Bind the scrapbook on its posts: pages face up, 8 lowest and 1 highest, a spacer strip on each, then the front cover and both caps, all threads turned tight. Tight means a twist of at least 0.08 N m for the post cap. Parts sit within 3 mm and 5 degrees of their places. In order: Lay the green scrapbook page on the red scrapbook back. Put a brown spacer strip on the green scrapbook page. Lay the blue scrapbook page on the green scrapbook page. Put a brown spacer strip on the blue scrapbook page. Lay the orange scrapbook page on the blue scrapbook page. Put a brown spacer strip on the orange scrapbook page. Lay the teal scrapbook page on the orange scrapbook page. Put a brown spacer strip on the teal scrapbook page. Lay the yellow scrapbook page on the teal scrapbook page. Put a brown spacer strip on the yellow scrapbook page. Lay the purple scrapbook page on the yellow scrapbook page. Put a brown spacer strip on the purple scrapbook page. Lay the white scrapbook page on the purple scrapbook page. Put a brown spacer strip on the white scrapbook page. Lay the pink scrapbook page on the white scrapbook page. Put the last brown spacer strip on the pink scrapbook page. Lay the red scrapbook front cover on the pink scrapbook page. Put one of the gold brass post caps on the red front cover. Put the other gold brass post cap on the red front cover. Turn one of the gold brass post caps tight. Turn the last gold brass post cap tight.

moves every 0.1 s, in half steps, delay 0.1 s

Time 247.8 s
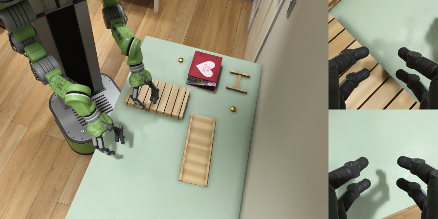C559 R471777375545583468442500419040t519472646i518528647m482528646r482472647e397759448 L499787432528583452413500450040t518528647i518472647m482472647r482528647e455760531

B498501528
B499500514
B500500507
B502501513
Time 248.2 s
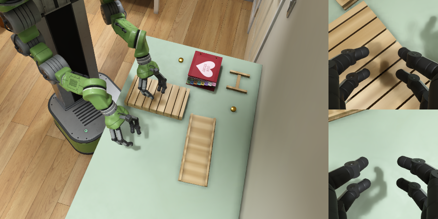C559 R483777383548583472450500414040t519472646i518528647m482528646r482472647e403759448 L506786443532583454418500443040t518528647i518472647m482472647r482528647e453760536

B503503527
B503504541
B503505552
B504506561
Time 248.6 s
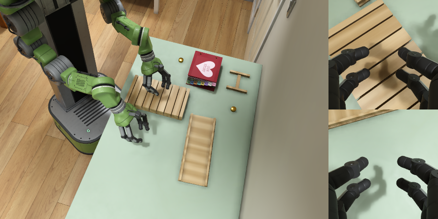C559 R494777389550583476456500410040t519472646i518528647m482528646r482472647e409759448 L513786450536583457423501437040t518528647i518472647m482472647r482528647e453760540

B505506568
B505506573
B505507574
B505507573
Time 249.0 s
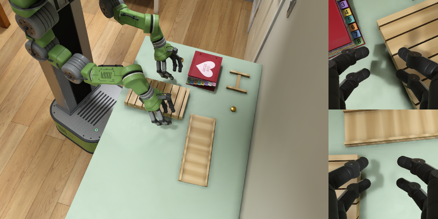C559 R522777411554583486475500403040t519472646i518528647m482528646r482472647e427759452 L528786474544583465437500422040t518528647i518472647m482472647r482528647e451760550

B504506569
B504506563
B504505553
B503504543
